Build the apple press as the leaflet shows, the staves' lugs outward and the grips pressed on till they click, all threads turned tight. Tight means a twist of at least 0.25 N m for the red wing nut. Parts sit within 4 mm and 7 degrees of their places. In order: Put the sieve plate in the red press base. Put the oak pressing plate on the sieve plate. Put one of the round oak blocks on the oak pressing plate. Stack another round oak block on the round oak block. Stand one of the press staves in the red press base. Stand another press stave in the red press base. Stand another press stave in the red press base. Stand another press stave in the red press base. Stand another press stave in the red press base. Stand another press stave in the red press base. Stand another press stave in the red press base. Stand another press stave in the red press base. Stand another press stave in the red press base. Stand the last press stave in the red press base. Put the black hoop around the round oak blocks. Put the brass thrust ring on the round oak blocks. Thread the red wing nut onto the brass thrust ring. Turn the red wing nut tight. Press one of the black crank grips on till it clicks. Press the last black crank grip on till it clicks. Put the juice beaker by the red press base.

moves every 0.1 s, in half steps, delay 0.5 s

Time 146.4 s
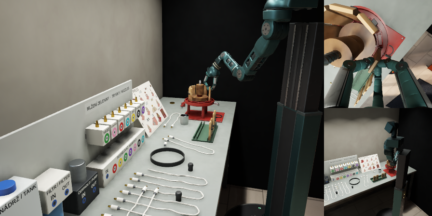C517 R587606722493600502595507468007t500481653i507504648m493504648e625567654

R500500502
hold
hold
hold
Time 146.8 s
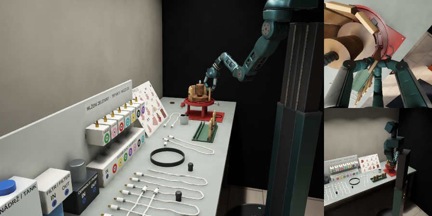C517 R587607722493600502595507469007t500481653i507504648m493504648e625568654

hold
Rt500522488i485491489
Rt500515493i493496495m507496495
Rt500504498i505503502m495503502
Rt500498500i512507505m488507505
Rt500497500i514508505m486508505
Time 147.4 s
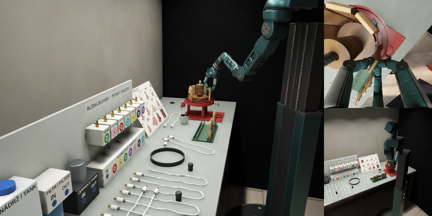C517 R587607722493600502595507469007t500481653i507504648m493504648e625568654

R500502500i513507504m487507504
Ri505503501m495503501
Ri501500500m499500500
Rt500497500i501501500m499501500
R500496498
R500490498i501501500
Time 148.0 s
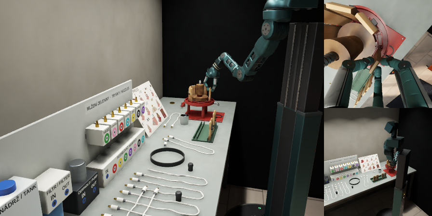C517 R587607722493600502595507468025t500478653i517510652m483510652e625568654

R500482500
R500474500
R500464500
R499460488500498500500
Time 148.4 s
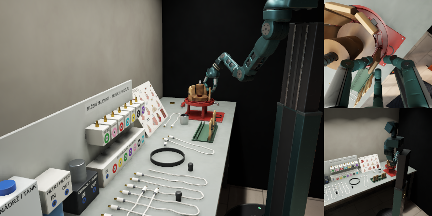C517 R587607722493600502595507468033t500476653i521512653m479512653e625568654

R496468456500494502500
R494486418500492504500
R493510388500492506500
R494530372500496504500
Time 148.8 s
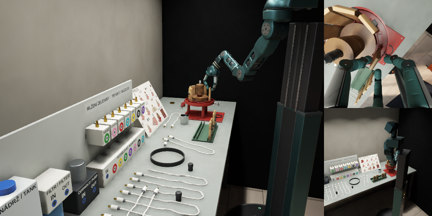C517 R587602722493600502595507468034t500475653i522513653m478513653e625567655

R498546366500502504500
R498554368502508504500
R500562372500508504500
R500564380500506502500
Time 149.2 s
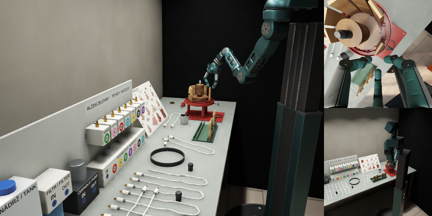C517 R586600705490599503596511473034t500475653i522513653m478513653e626574646

R501562394
R500556414500500502500
R500542452
R499526486
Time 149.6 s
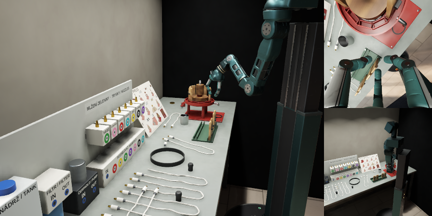C517 R586609681488599504594513470034t500475653i522513653m478513653e632586620

R500516502
R500510504
R500506502
hold
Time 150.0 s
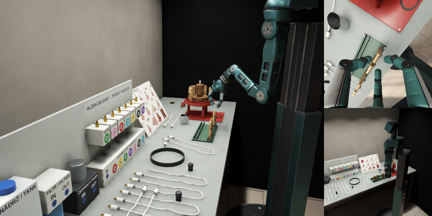C517 R586620663487599505594514469034t500475653i522513653m478513653e640588601

hold
hold
R500518500
R500536500500498498500
